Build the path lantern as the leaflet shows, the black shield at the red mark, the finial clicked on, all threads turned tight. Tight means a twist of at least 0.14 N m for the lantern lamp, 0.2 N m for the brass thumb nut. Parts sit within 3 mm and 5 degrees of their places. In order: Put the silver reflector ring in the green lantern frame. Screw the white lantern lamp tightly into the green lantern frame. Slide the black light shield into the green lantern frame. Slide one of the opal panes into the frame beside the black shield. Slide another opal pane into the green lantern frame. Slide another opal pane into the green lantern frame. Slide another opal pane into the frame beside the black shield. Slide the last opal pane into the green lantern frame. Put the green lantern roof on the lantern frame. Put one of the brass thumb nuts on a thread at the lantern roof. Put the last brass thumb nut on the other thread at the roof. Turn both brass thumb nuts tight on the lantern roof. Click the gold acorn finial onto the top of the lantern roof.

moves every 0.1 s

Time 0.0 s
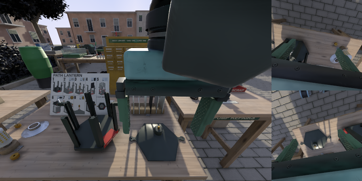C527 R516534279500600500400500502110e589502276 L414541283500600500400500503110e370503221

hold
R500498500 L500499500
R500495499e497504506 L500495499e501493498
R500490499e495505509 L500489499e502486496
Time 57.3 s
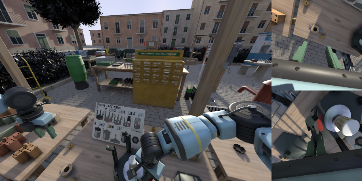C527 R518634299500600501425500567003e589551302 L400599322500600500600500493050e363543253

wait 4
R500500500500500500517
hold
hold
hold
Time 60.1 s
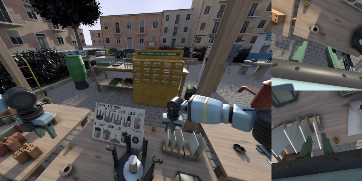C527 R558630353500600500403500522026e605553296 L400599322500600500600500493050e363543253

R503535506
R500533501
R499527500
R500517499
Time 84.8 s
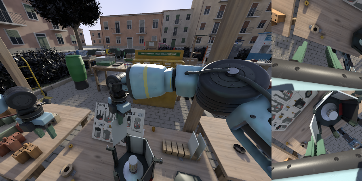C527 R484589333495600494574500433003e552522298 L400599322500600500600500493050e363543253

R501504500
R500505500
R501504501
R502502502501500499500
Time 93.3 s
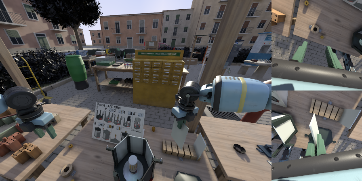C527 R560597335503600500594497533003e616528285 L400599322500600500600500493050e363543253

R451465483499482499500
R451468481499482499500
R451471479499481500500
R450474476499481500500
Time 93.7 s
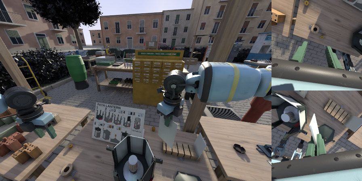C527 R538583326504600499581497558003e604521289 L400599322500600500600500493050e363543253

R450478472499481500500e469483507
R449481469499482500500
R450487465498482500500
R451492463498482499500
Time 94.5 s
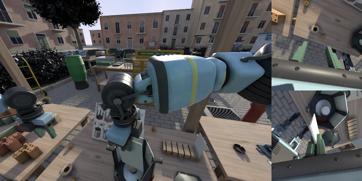C527 R497580296507600499534499594003e571513295 L400599322500600500600500493050e363543254

R478527483498484500500
R491524493499489500500
R498513498
R500504499
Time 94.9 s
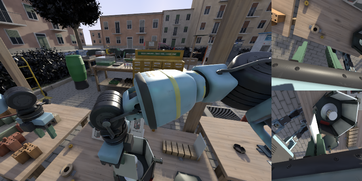C527 R493588292507600499521500598003e564518297 L400599322500600500600500493050e363543253

R500500500500500500500
hold
hold
R501502500
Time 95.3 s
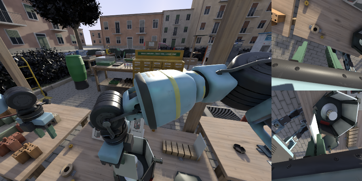C527 R493588292507600499521500598003e564518297 L400599322500600500600500493050e363543253

R503504500500500499500
R503505500
R502505499
R501505500
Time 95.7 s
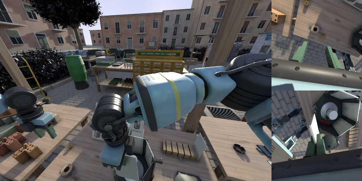C527 R494591292508600499521500598003e564519298 L400599322500600500600500493050e363543253

R499505500
R497503501500500501500
R498502501500500502500
R501502500501500503500
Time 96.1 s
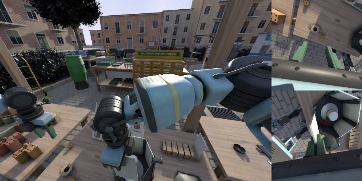C527 R494592292507600499521500598003e564520298 L400599322500600500600500493050e363543253

R503502499501500504500
R503502499501500504500
R503502499501500504500
R503503500
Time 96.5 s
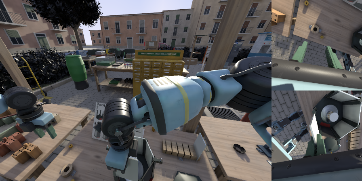C527 R495593292501600500521499598003e568521299 L400599322500600500600500493050e363543253

R502504500
R501504500
hold
hold
hold
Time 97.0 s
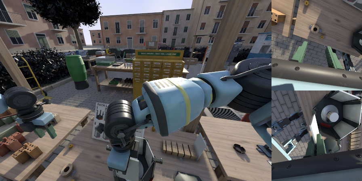C527 R496595292501600500521500598003e569521299 L400599322500600500600500493050e363543253

R500510499
R500522500
R500532500
R500538500e494517506
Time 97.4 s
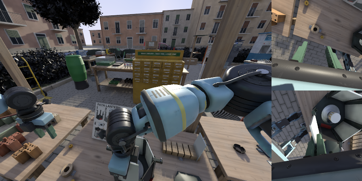C527 R496603292501600500521500598003e568526300 L400599322500600500600500493050e363543253

R500542500e492519506
R500542500e492522506
R500542500e492523505
R500540499
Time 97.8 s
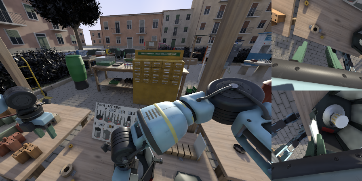C527 R496622292501600500521500598003e564535303 L400599322500600500600500493050e363543253

R500532499
R501525499
R500517499
R500512499
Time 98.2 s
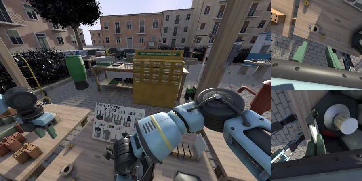C527 R496634292501600500521500598003e562543304 L400600322500600500600500493050e363543254

R500506499
hold
hold
R500500500
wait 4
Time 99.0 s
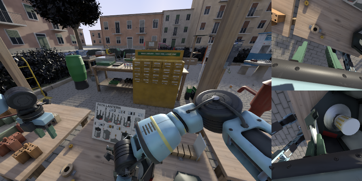C527 R496635292501600500521500598003e562544304 L400599322500600500600500493050e363543254

hold
hold
hold
R500500500500500500517
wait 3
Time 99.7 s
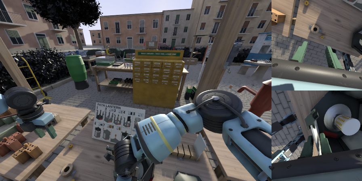C527 R496635292501600500521500598020e562544304 L400599322500600500600500493050e363543254

R500497500
R500488500
R500478499
R500471499
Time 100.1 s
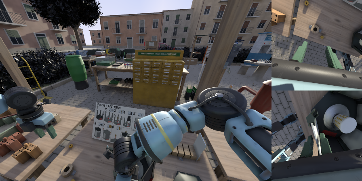C527 R496630292501600500521500598020e563541304 L400599322500600500600500493050e363543254

R502468501500501500506
R511468506500506500500
R522472510500511500500
R536476516500516500500
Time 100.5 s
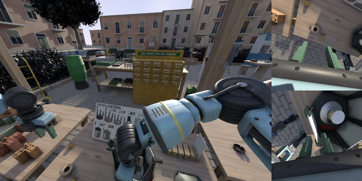C527 R501616294501600501530499595026e571532302 L400599322500600500600500493050e363543254

R547479521499519500500e548483489
R551481523499519500500
R551483524500519500500
R552485524500519499500
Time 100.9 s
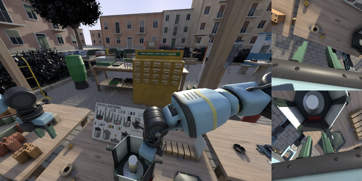C527 R522607304500600500556500583026e593526296 L400599322500600500600500493050e363543253

R553488524500520499500
R554492524500520499500e541497477
R554496524500520499500
R553500524500520500500
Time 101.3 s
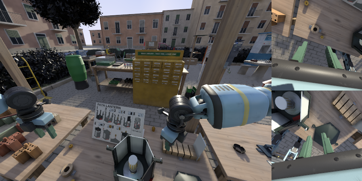C527 R545604315500600500578500563026e612526287 L400599322500600500600500493050e363543254

R553505524500520500500
R553510523500520499500
R553513523500520499500e520510485
R552517523500519499500e517511487
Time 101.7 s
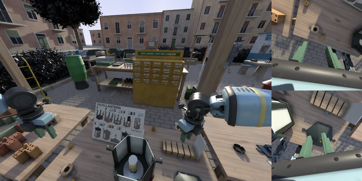C527 R568607325500600499593500536026e624531279 L400599322500600500600500493050e363543254

R550519522501519499500e514511489
R549522521501519499500
R548525521500519500500
R548526522500520500500
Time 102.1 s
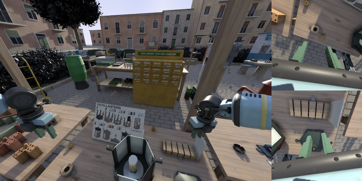C527 R589617335500600499600500507026e629537275 L400599322500600500600500493050e363543254

R545527520501519499500e504523501
R538529516501517499500
R529532512501514500500
R514533507501508500500
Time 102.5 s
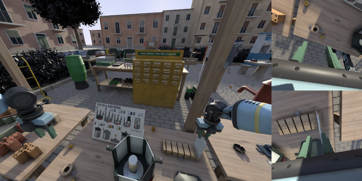C527 R606630343500600499598500481026e630546276 L400599322500600500600500493050e363543254

R503534502
R499530500
R499523500
R500512500
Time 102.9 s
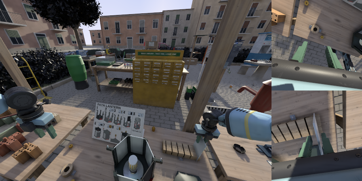C527 R607643343500600500598500479026e628553279 L400599322500600500600500493050e363543254

hold
hold
R499500500500500500474
hold
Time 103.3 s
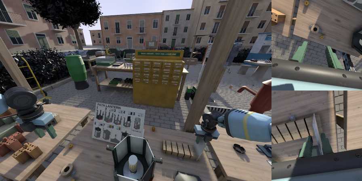C527 R607644344500600500598500479016e628553279 L400599322500600500600500493050e363543254

R500500500
hold
R500497500
R500487500
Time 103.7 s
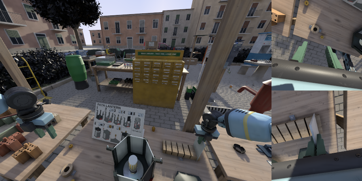C527 R607643343500600500598500479003e628553279 L400599322500600500600500493050e363543254

R499475500
R497466500500499500500
R491462500499498500500
R476459500499496500500e497478501
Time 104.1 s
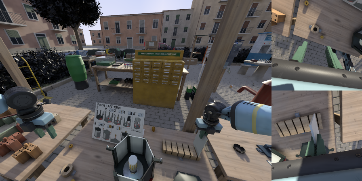C527 R604628343500600499598500481003e629547277 L400599322500600500600500493050e363543254

R463458498499495500500e492476506
R455459498499494500500
R452462498499494500500
R450465497499494500500
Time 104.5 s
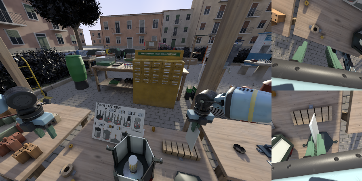C527 R584610342501600498600499490003e625538280 L400599322500600500600500493050e363543254

R449466497499495500500
R449467497499495500500e476481515
R448468496499494500500e473480515
R447469494499494500500e471482515
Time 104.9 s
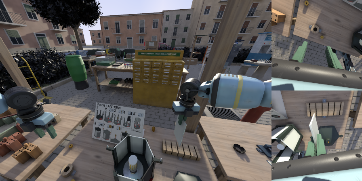C527 R562596340502600497600498499003e615529286 L400599322500600500600500493050e363543254

R446472493499495501500e470484514
R445475491499495501500e468484513
R444478488499494500500
R444482485499494500500
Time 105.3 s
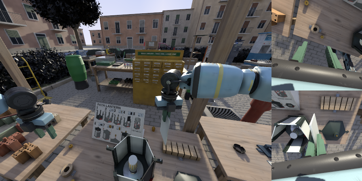C527 R538585335502600495600498508003e600522292 L400599322500600500600500493050e363543254

R443483484500494501500
R443488482499494501500
R443492480499494500500
R444496477499495500500e457493506
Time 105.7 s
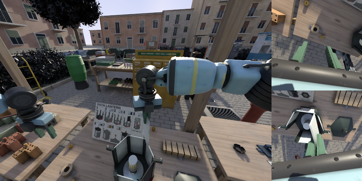C527 R513581326503600494599498516003e583519296 L400599322500600500600500493050e363543253

R444498476499495501500
R445501475499494501500
R446505474499494501500
R448510476500494500500
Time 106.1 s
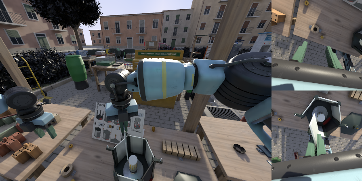C527 R489582315503600493597499525003e563518298 L400599322500600500600500493050e363543254

R455514479500494500500
R469517486499495501500
R484517493499497501500
R495510497
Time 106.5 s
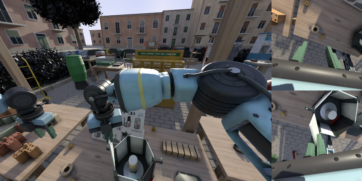C527 R477589309503600492595500531003e550523298 L400599322500600500600500493050e363543253

R499503499
hold
hold
hold
R500501501
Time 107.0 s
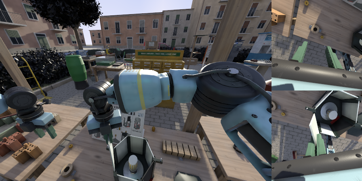C527 R477589309503600493595500531003e550523298 L400599322500600500600500493050e363543253

R500503501
R500504500
R500505500
R500504501
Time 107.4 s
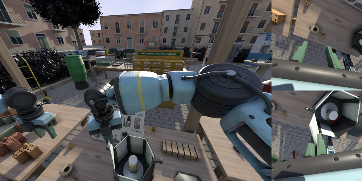C527 R477591310503600492595500531003e550524298 L400599322500600500600500493050e363543254

R499503503501500500500
R499502502502500501500
R500502499503500501500
R501502497505500501500
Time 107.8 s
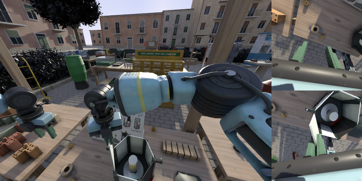C527 R477592309502600495595500531003e550524298 L400599322500600500600500493050e363543254

R501502497505500501500
R501503498504500501500
R501504498
R501504499501500501500
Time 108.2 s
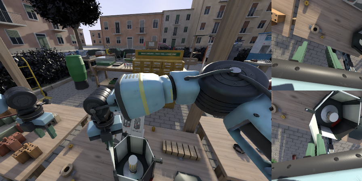C527 R478594308501600499595499531003e551523298 L400599322500600500600500493050e363543254

R500503499
hold
hold
R500500500
hold
